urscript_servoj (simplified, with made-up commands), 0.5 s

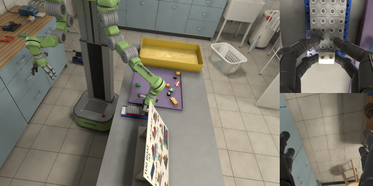R joints -5 -38 96 59 109 161 24, 427 -167 107, 0 0 -100, 0 100 0, 126, tips 18 -74 147, 18 74 147, -18 74 147, -18 -74 147. L joints 49 41 36 17 52 -125 5, 477 593 47, 3 -19 -98, -99 -15 0, 22, tips 19 19 147, 18 -19 146, -18 -20 146, -18 21 147. Torso joints 735. Base. Camera 1300 673 1044, -69 -11 -71, -24 97 8
right: servoj([-0.0875, -0.6566, 1.6813, 1.0212, 1.8977, 2.8056, 0.4145])
right: rq_move(0)
right: set_thumb([0.018, -0.074, 0.147])
right: set_index([0.018, 0.074, 0.147])
right: set_middle([-0.018, 0.074, 0.147])
right: set_ring([-0.018, -0.074, 0.147])
left: servoj([0.8491, 0.7165, 0.6250, 0.2919, 0.9159, -2.1866, 0.0886])
left: rq_move(210)
left: set_thumb([0.019, 0.019, 0.147])
left: set_index([0.018, -0.019, 0.146])
left: set_middle([-0.018, -0.020, 0.146])
left: set_ring([-0.018, 0.021, 0.147])
set_torso([0.735])
set_base([0.000, 0.000, 0.0000])

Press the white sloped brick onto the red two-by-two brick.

right: servoj([-0.0876, -0.6577, 1.6827, 1.0210, 1.8972, 2.8060, 0.4141])
left: servoj([0.8518, 0.7117, 0.6260, 0.2897, 0.9214, -2.1871, 0.0866])
left: rq_move(94)
left: set_thumb([0.019, 0.045, 0.147])
left: set_index([0.018, -0.050, 0.146])
left: set_middle([-0.018, -0.025, 0.144])
left: set_ring([-0.018, 0.022, 0.143])
